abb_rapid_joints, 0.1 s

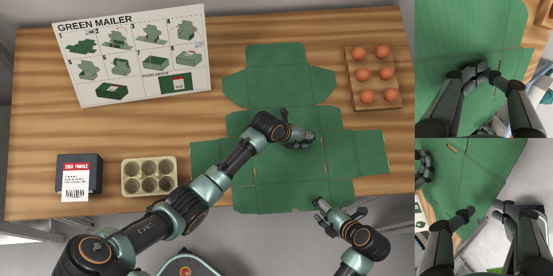R joints 17 -2 89 30 -94 114, 543 -98 28, 17 53 -83, -26 -79 -56, 30, tips 0 -24 145, 12 23 146, -12 23 146. L joints 37 -9 53 19 -64 131, 696 48 16, 41 -44 -79, 53 -59 61, 0, tips 0 6 146, 12 -1 145, -12 -1 145. Torso joints 713. Base. Camera 210 53 1322, 23 18 -96, 61 -79 0
T_ROB_R: MoveAbsJ [16.8,-2.4,89.2,29.8,-93.6,113.7], vmax, fine, tool0;
T_ROB_R: g_MoveTo 29.7;
T_ROB_R: Set_thumb [0.0,-24.2,145.4];
T_ROB_R: Set_index [11.5,22.6,146.2];
T_ROB_R: Set_middle [-11.5,22.6,146.2];
T_ROB_L: MoveAbsJ [37.3,-9.2,53.1,19.4,-63.7,131.5], vmax, fine, tool0;
T_ROB_L: g_MoveTo 0.0;
T_ROB_L: Set_thumb [0.0,6.4,145.5];
T_ROB_L: Set_index [11.5,-0.8,145.3];
T_ROB_L: Set_middle [-11.5,-0.7,145.3];
Set_torso [712.7];
Set_base [0.0,0.0,0.0];

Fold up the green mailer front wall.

T_ROB_R: MoveAbsJ [18.2,-3.3,87.0,28.9,-93.0,113.4], vmax, fine, tool0;
T_ROB_R: Set_thumb [0.0,-24.1,145.1];
T_ROB_R: Set_index [11.5,22.8,146.2];
T_ROB_R: Set_middle [-11.5,22.8,146.2];
T_ROB_L: MoveAbsJ [37.5,-9.1,51.5,19.8,-62.8,131.1], vmax, fine, tool0;
T_ROB_L: Set_thumb [0.0,4.0,144.4];
T_ROB_L: Set_index [11.5,-2.1,145.2];
T_ROB_L: Set_middle [-11.5,-2.1,145.2];
Set_base [0.0,-0.1,0.0];
